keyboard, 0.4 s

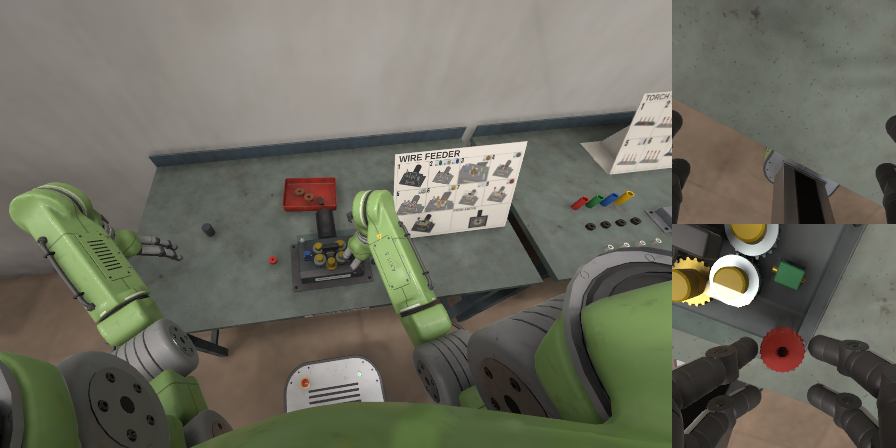R 79 700 314, 0 100 0, 86 0 52, 32, tips 18 -24 147, 18 24 147, -18 24 146, -18 -24 147. L -472 616 255, 0 100 0, 80 0 61, 126, tips 18 74 147, 18 -74 147, -18 -74 147, -18 74 147. Base. Head -8 58. Camera 824, 0 85 53, 100 0 0

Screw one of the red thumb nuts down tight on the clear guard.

R> a1 w1 x14 thumb 0 3 0 index 0 -5 0 middle 0 -4 0 ring 0 5 0
